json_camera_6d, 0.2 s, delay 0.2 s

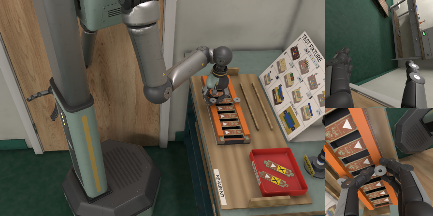R 224 -36 1436, -3 71 71, -98 -17 12, 25, tips 0 -19 145, 23 10 145, 0 24 147, -23 12 146. L -598 1 1643, -66 75 -10, -61 -60 -52, 126, tips 0 76 145, 23 -74 147, 0 -74 147, -23 -74 147. Base. Camera 1845, 3 -70 -71
{"right": {"position": [0.224, -0.036, 1.436], "rotation": [-0.203, 0.687, -0.698, -0.979, -0.167, 0.120], "gripper": 0.025, "thumb": [0.000, -0.019, 0.145], "index": [0.023, 0.010, 0.145], "middle": [0.000, 0.024, 0.147], "ring": [-0.023, 0.012, 0.146]}, "left": {"position": [-0.598, 0.001, 1.643], "rotation": [0.449, 0.278, -0.849, -0.606, -0.604, -0.518], "gripper": 0.126, "thumb": [0.000, 0.076, 0.145], "index": [0.023, -0.074, 0.147], "middle": [0.000, -0.074, 0.147], "ring": [-0.023, -0.074, 0.147]}, "base": [0.000, 0.000, 0.000]}

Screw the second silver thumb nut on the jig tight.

{"right": {"position": [0.220, -0.036, 1.437], "rotation": [-0.074, 0.701, -0.709, -0.997, -0.076, 0.029], "gripper": 0.028, "thumb": [0.000, -0.020, 0.145], "index": [0.023, 0.010, 0.145], "middle": [0.000, 0.027, 0.147], "ring": [-0.023, 0.012, 0.145]}, "left": {"position": [-0.598, 0.001, 1.643], "rotation": [0.448, 0.277, -0.850, -0.606, -0.604, -0.517], "gripper": 0.126, "thumb": [0.000, 0.076, 0.145], "index": [0.023, -0.074, 0.147], "middle": [0.000, -0.074, 0.147], "ring": [-0.023, -0.074, 0.147]}, "base": [0.000, 0.000, 0.000]}
